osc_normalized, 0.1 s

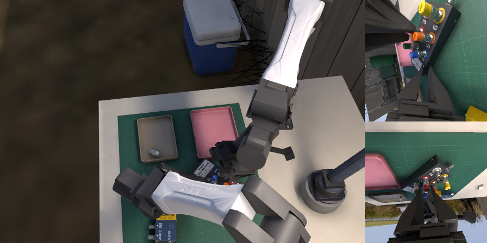R 228 -35 886, 47 14 -87, -29 96 -1, 23. L 305 -34 854, -39 -67 -63, 31 55 -77, 15. Camera 364 369 1719, -2 -56 -83, -100 4 0

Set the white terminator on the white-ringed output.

[0.101, -0.055, 0.048, 0.021, -0.024, -0.051, 0.39, 0.000, 0.000, 0.000, 0.000, 0.000, 0.000, 0.61]
